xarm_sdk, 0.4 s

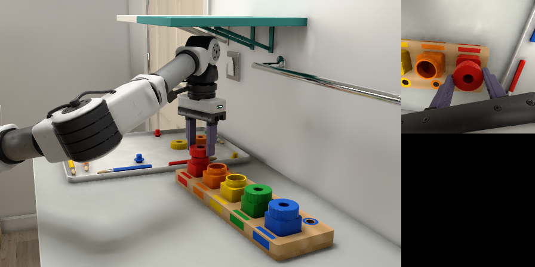R 728 -75 94, -1 0 -100, -40 92 1, 52. Base. Camera 355 -1025 402, 35 90 -26, 93 -36 1
arm.set_servo_cartesian([727.6, -75.2, 94.1, 179.6, -0.4, -156.2])
arm.set_gripper_position(401)
base.move(0.0, 0.0, 0.0)

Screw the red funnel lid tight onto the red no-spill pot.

arm.set_servo_cartesian([727.1, -74.9, 91.4, 180.0, -0.1, -155.4])
arm.set_gripper_position(371)
base.move(-0.1, -0.1, 0.0)
